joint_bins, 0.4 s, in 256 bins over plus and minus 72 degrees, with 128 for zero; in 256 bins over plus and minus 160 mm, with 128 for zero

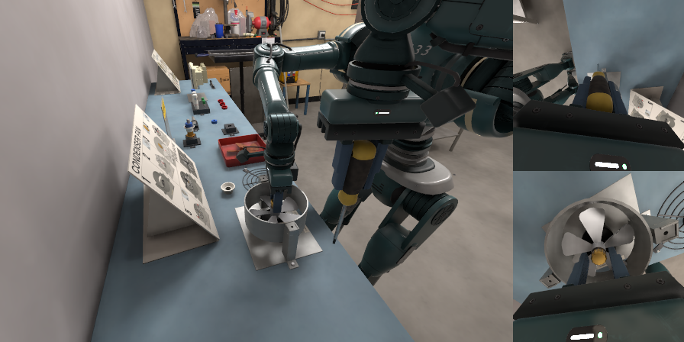R joints 90 1 -107 81 -88 74 93, 434 61 99, 1 -1 -100, -23 -97 1, 37. L joints 121 59 -104 109 -71 97 124, 411 270 312, 0 0 -100, 96 -28 0, 29. Torso joints 439. Base. Camera 623 483 508, -26 -79 -56, -95 31 0

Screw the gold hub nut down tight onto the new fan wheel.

127 129 129 129 126 129 39 85 128 128 128 128 128 128 128 0 128 128 128 128
